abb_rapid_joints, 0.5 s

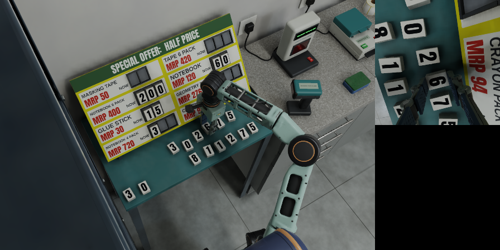R joints 45 52 83 83 -51 89 -70, 560 -1 36, 0 0 -100, 97 26 0, 41. Torso joints 179. Base. Camera -84 331 1334, 45 -17 -87, -33 -94 2
MoveAbsJ [45.2,52.0,82.8,82.7,-51.3,88.8,-70.4], vmax, fine, tool0;
g_MoveTo 40.7;
Set_torso [178.9];
Set_base [0.0,0.0,0.0];

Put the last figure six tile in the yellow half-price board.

MoveAbsJ [57.4,42.5,95.2,99.6,-53.4,70.0,-57.9], vmax, fine, tool0;
g_MoveTo 31.9;
Set_base [0.0,-0.2,0.0];
